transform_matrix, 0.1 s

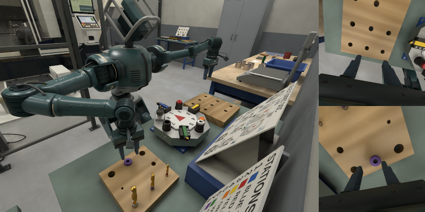R 363 -336 884, 0 0 -100, -38 -92 0, 47. L 387 337 1038, -1 0 -100, -13 -99 0, 53. Base. Camera 687 -593 1350, -51 69 -51, 79 61 4
right matrix: 0.923 -0.385 0.000 0.363 -0.385 -0.923 0.004 -0.336 -0.002 -0.004 -1.000 0.884; gripper: 0.047
left matrix: 0.991 -0.133 -0.006 0.387 -0.133 -0.991 -0.002 0.337 -0.006 0.002 -1.000 1.038; gripper: 0.053
base: 0.000 0.000 0.000

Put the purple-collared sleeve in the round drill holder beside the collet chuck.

right matrix: 0.923 -0.386 -0.003 0.359 -0.386 -0.923 0.000 -0.344 -0.003 0.001 -1.000 0.876
left matrix: 0.991 -0.133 -0.006 0.387 -0.133 -0.991 -0.001 0.337 -0.006 0.002 -1.000 1.038
